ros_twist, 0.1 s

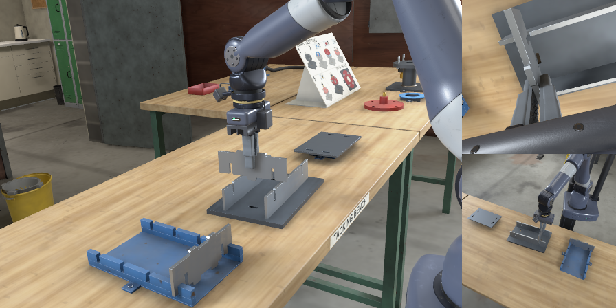R 483 -246 115, -1 1 -100, -18 -98 0, 6. Base. Camera 224 605 440, 32 -89 -32, -95 -32 -6

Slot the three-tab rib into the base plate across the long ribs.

twist: {linear: {x: 0.001, y: 0.004, z: -0.024}, angular: {x: -0.03, y: -0.02, z: -0.04}}
gripper: {position: 0.000}
cmd_vel: {linear: {x: 0.000, y: 0.000}, angular: {z: 0.00}}
